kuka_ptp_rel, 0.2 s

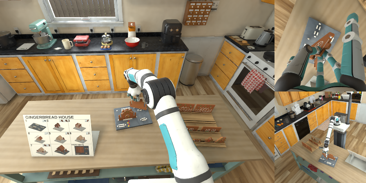R joints -17 57 62 -13 61 -137, 732 158 1052, 5 -19 -98, -94 32 -11, 3, tips 0 -9 146, 100 -33 140, 6 7 147, -5 7 146, -89 -29 145. Torso joints 842. Base. Camera 27 186 1794, 73 -2 -68, -3 -100 0

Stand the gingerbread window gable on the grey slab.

PTP_REL {A1 -1.80, A2 1.81, A3 -2.63, A4 0.73, A5 -1.88, A6 -11.02}
GRIP(17.3)
